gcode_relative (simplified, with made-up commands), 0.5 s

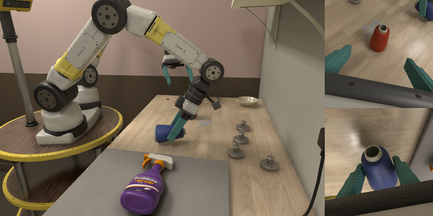R 518 -266 47, -51 4 -86, -7 -100 0, 57. L 584 90 154, 21 -65 -73, -95 -32 1, 110. Camera 487 -1013 417, 0 94 -34, 100 -1 -4

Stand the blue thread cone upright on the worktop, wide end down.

T1 G91 G1 X3.0 Y10.5 Z12.3 A-0.6 B-14.8 C13.3 S47.3
T2 G91 G1 X-0.3 Y0.1 Z0.2
